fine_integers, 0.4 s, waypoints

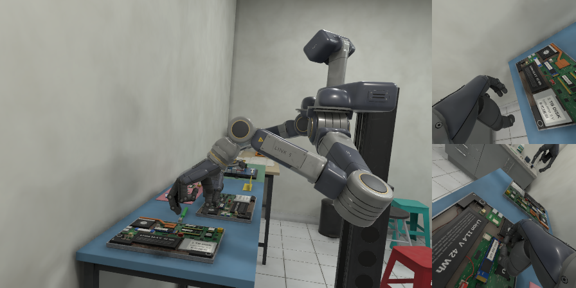R 441 -15 17, 0 0 -100, 3 100 0, 0, tips 18 37 105, 18 59 108, 7 44 66, -10 42 59, -21 40 54. L 434 427 152, 0 0 -100, -98 -20 0, 52, tips 15 -13 124, 24 -80 125, 7 -80 125, -10 -40 66, -22 -39 60. Base. Camera 260 1132 404, 17 -98 -11, -98 -18 7
44143,-1539,1693,-405,-31409,-34,0,1754,3738,10542,1829,5861,10755,658,4444,6614,-990,4171,5917,-2121,4025,5397,43394,42700,15207,24325,-19872,-34,5166,1499,-1323,12415,2387,-7990,12517,661,-7988,12540,-1020,-3995,6609,-2164,-3897,5957,0,0,0

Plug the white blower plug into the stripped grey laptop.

44208,-1562,1540,-402,-31413,-35,0,1819,3856,10456,1906,5715,10605,659,4447,6606,-1041,4130,5921,-2074,4021,5401,43384,42698,15212,24323,-19871,-32,5199,1504,-1265,12415,2385,-7987,12522,664,-7984,12541,-1026,-3987,6612,-2142,-3947,5970,-13,3,-2
